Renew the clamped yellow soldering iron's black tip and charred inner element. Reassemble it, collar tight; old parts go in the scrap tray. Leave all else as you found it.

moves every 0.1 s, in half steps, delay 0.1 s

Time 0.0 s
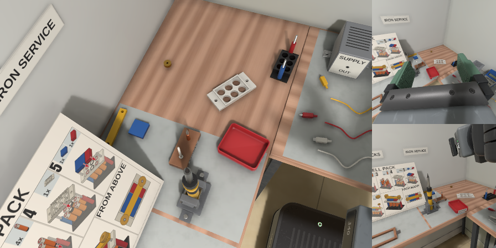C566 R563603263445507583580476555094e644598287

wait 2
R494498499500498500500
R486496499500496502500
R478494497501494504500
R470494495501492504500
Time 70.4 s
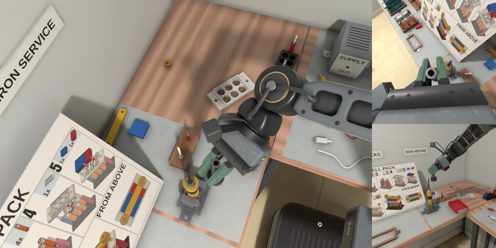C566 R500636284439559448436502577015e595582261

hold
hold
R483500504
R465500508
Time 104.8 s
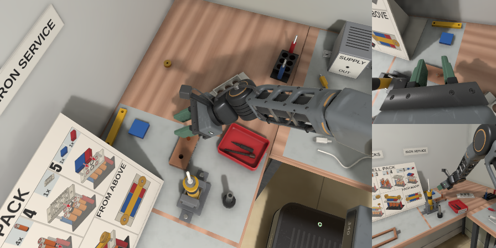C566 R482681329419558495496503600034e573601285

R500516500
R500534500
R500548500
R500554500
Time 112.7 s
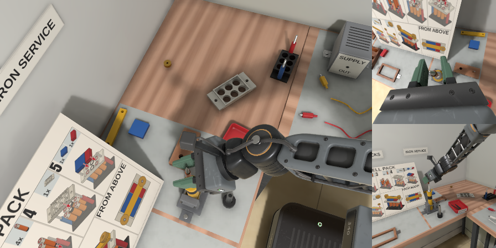C566 R486654290419558495496502600030e592582259

R520494501
R536492502500496500506
R547500503500490500500
R549516503500484500500
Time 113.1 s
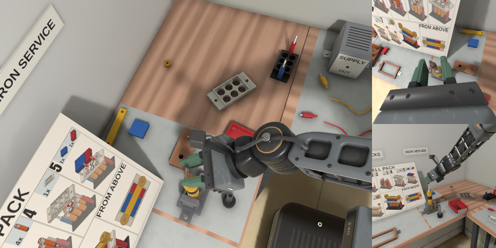C566 R491653290419558493494502600030e595581257

R542538504500476500500
R537556500500468500500
R532564495500464500500
R531562489500466500500
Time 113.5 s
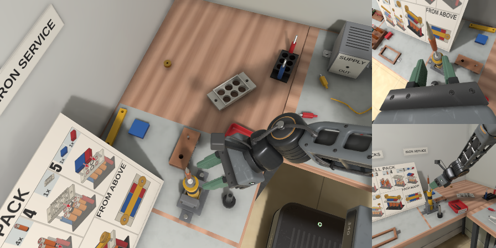C566 R500661290421558478475502597036e596582260

R533562483500466498500
R531562481500466498500
R529562480500466500500
R526556477498470500500
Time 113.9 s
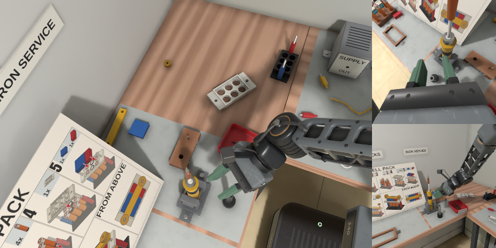C566 R506674287429558460452502588036e589585267

R519544480500476500500
R513528487500484500500
R508512494
R502504499
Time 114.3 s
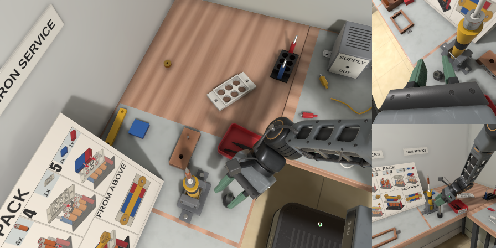C566 R510682283436557449439502579036e584588272

hold
hold
R498514501
R496528501
R496540499
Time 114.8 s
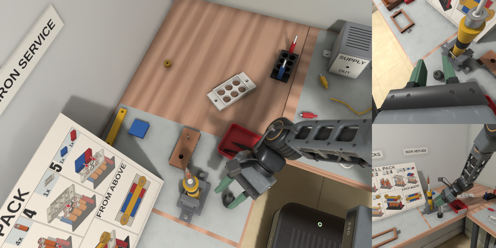C566 R510683283436557449439502579036e583589273

R498542500
R502544500
R502544500
R500538500
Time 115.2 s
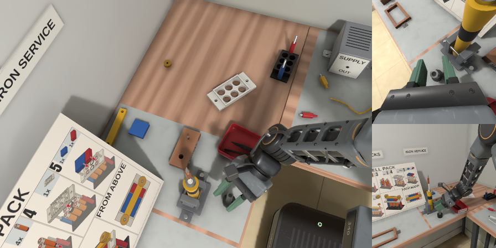C566 R510692283436557449439503579036e579593277

R500530500
R500518500
hold
hold
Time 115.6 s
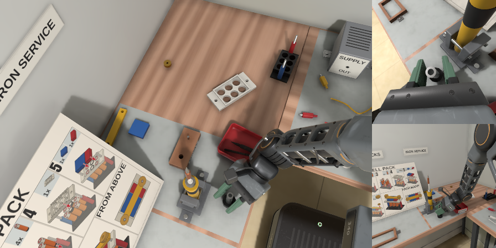C566 R510698283436557449439503579036e575596280

R500500500500500500464
hold
hold
hold
hold
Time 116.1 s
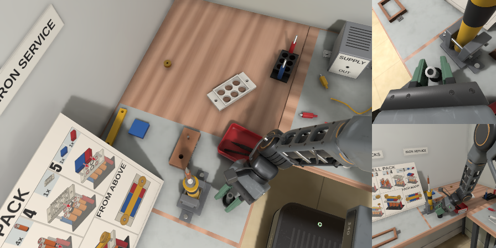C566 R510698283436557449439503579024e575596280

hold
hold
hold
R500480500
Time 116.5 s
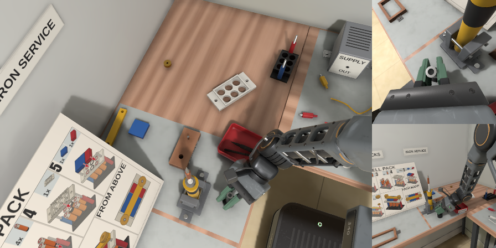C566 R510698283436557449439503579015e575596280

R498458501500498500500
R495430505500494500500
R488412509500488500500
R485398513500486500500
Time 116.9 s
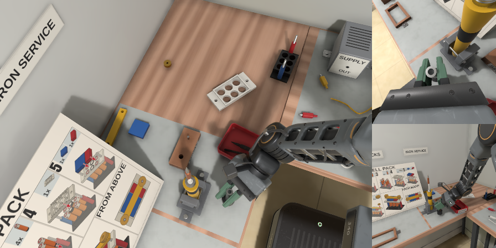C566 R509688284437557447437502578015e579593277

R483396512500484500500
R481396512500482500500
R478396513500482500500
R478394513500484500500
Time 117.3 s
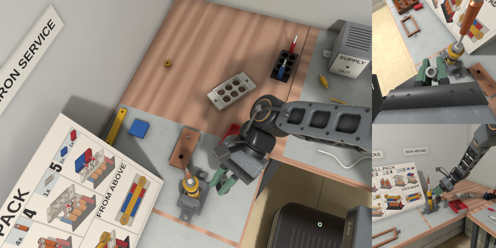C566 R505666286444557440428502569015e585588272

R479396512500484500500
R479396510500482500500
R477398509498480500500
R473398508498480500500
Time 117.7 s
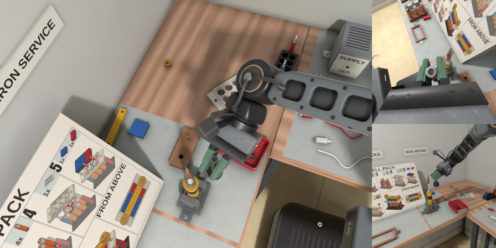C566 R500644289452558434420502560015e586587270

R470402505500480502500
R466412498500480502500
R465428492498480501500
R465466484498482500500
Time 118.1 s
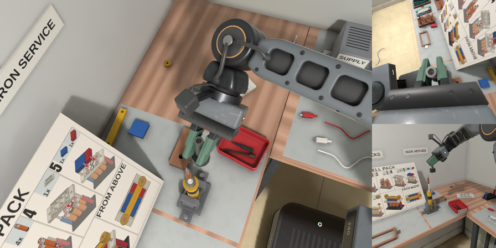C566 R494624289462557427412502547015e581590273

R469504476500488500500
R478524480500494502500
R490526489
R497520497
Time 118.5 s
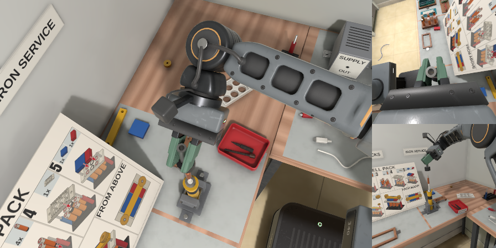C566 R488625286468557424408502540015e574594275

R498508500500500500500
hold
hold
R502510500
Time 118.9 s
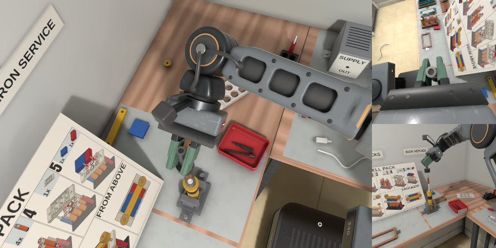C566 R488626285468557424408502540015e574595275

R502522500
R502526500
R501526502
R502524500
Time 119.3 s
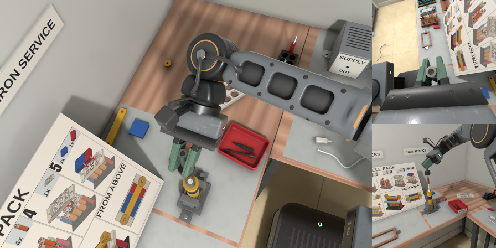C566 R488631285468557424408502540015e574595275

R502524500
R500522500
R500524500
R500524500
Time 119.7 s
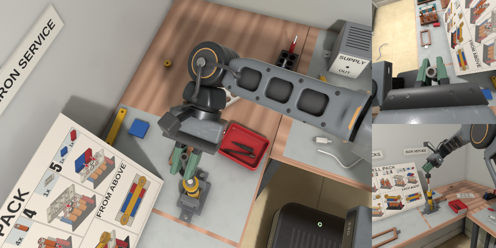C566 R489636285468557424408502540015e574595275

R500522500
R500528500
R500534500
R500540500
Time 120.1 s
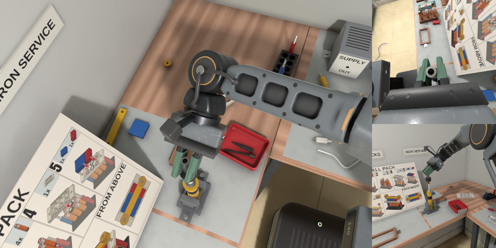C566 R489641285468557424408502540015e573595276

R500542500
R500542502
R500540500
R500534500
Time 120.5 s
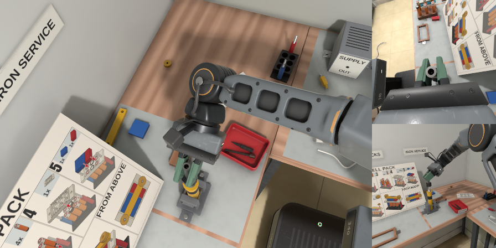C566 R489650285468557424408502540015e572597277

R500532500
R500526500
R502520500
R502510500
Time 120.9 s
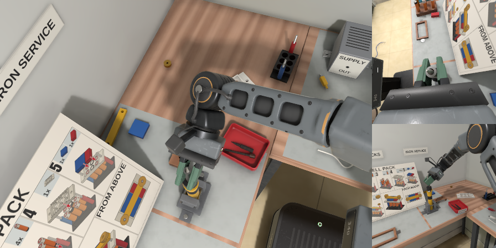C566 R489656285468557424408502540015e570598278

hold
hold
hold
R500502502
hold
R500504500
hold
R500500500
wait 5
R500500500500500500531
hold
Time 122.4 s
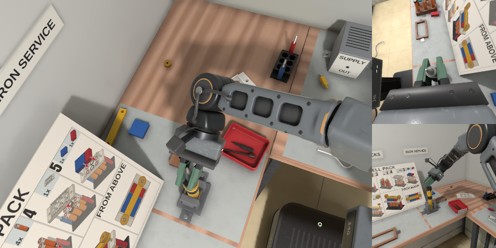C566 R489657285468557424409502540015e570598278

hold
hold
hold
hold
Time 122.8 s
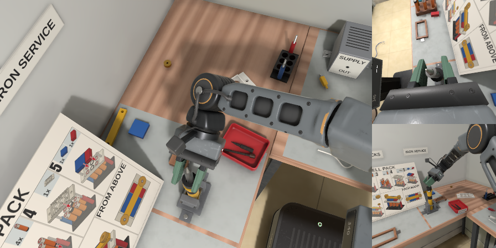C566 R489657285468557424409502540037e570598278

hold
hold
R500502500498496500500
R502510500496484501500
R504522499491470502500
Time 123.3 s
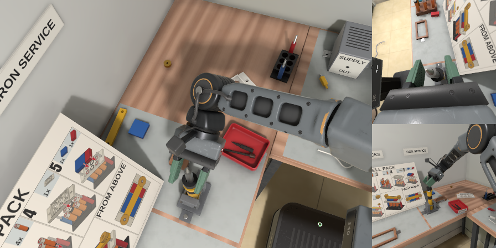C566 R489657285469556424408502539046e570599278

R506532499489456504500
R509534498487452503500
R507532497487456501500
R507524497490466500482
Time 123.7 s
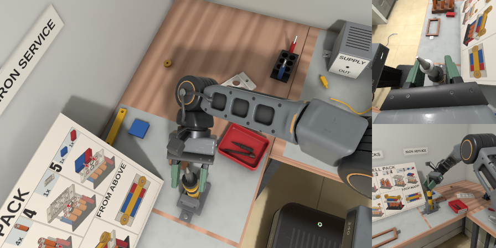C566 R490663285490550414401502513046e561609283

R504514499494480499500
hold
hold
hold
